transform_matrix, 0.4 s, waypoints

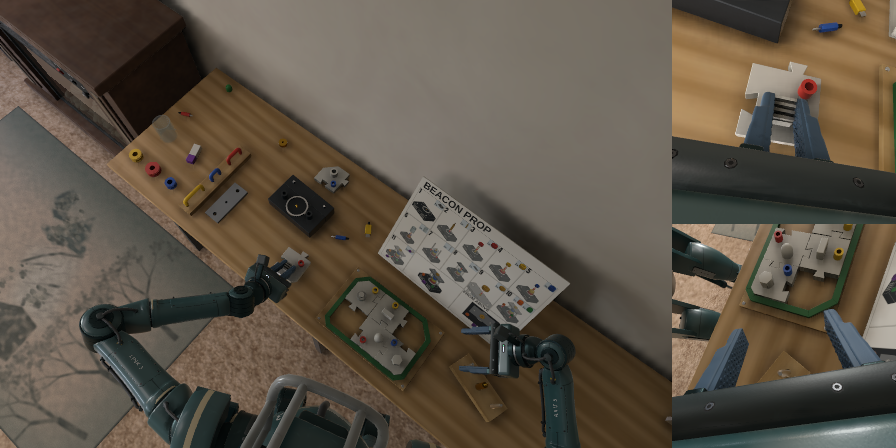R 361 -289 165, -5 70 -71, 100 8 1, 76. L 486 200 59, 71 -28 -64, -37 -93 0, 20. Base. Camera 127 -41 1324, 38 10 -92, 24 -97 -1
right matrix: -0.064 0.997 -0.053 0.361 0.706 0.082 0.703 -0.289 0.705 0.007 -0.709 0.165; gripper: 0.076
left matrix: 0.596 -0.368 0.714 0.486 -0.235 -0.930 -0.284 0.200 0.768 0.001 -0.640 0.059; gripper: 0.020
base: 0.000 0.000 0.000

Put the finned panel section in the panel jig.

right matrix: -0.065 0.997 -0.053 0.361 0.705 0.083 0.704 -0.289 0.706 0.008 -0.708 0.164
left matrix: 0.595 -0.368 0.714 0.486 -0.235 -0.930 -0.283 0.200 0.769 0.001 -0.640 0.091; gripper: 0.000
